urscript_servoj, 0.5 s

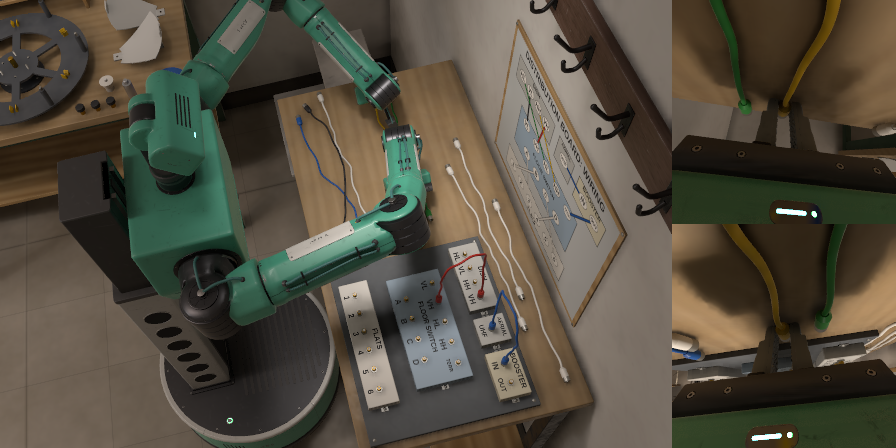R joints 97 -6 -120 78 97 -102 -10, 553 -12 4, -1 -66 -75, 100 -1 0, 14. L joints 104 47 -129 105 69 -95 -30, 554 425 4, 0 67 -75, -100 0 0, 14. Torso joints 605. Base. Camera 291 -853 1542, 4 50 -87, 97 -23 -9
servoj([1.6976, -0.0998, -2.0993, 1.3662, 1.6963, -1.7847, -0.1751]) # right
rq_move(222) # right
servoj([1.8079, 0.8253, -2.2521, 1.8397, 1.1981, -1.6617, -0.5246]) # left
rq_move(223) # left
set_torso([0.605])
set_base([0.000, 0.000, 0.0000])

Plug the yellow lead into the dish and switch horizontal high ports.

servoj([1.7730, 0.0193, -2.0166, 1.4919, 1.7299, -1.6941, -0.1672]) # right
rq_move(255) # right
servoj([1.8835, 0.9286, -2.1775, 1.8690, 1.3071, -1.6190, -0.6335]) # left
rq_move(255) # left
set_base([0.000, 0.000, 0.0001])
